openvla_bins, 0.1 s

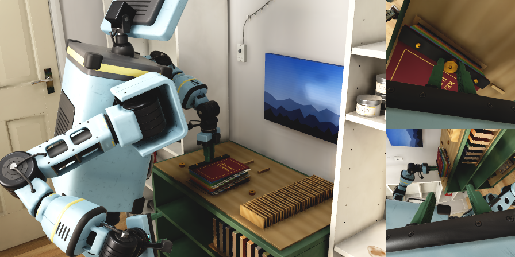R -90 269 1140, 37 -2 93, 18 98 -6, 60. L 68 122 1773, 4 94 34, 55 -30 78, 25. Base. Camera 817, -4 -94 -34

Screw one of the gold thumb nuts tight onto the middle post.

128 128 128 128 128 128 139 128 128 128 127 104 119 92 128 128 128
